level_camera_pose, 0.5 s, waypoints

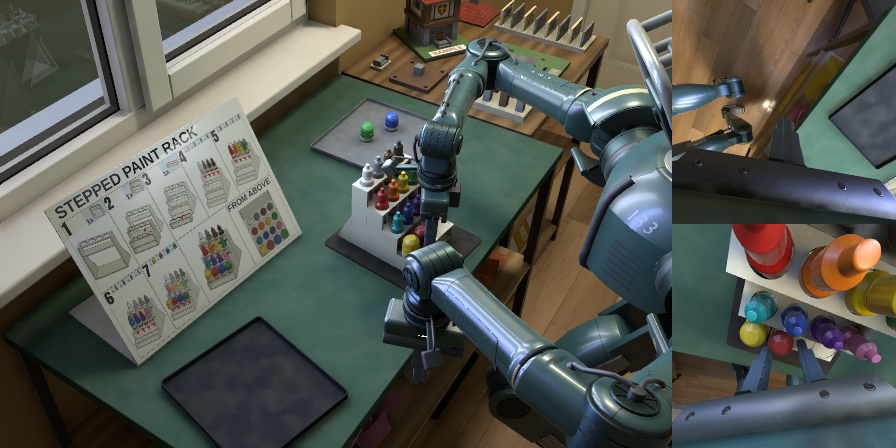R 173 939 1039, -1 100 -1, 11 1 99, 35. L 121 883 677, 0 100 0, -97 0 25, 0. Base. Camera 1766, 0 66 75, 100 0 0
R543735510499600499511501599035 L530721419500600500403500525000 B500500500

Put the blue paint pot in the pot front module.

R548717518499600499511501599035
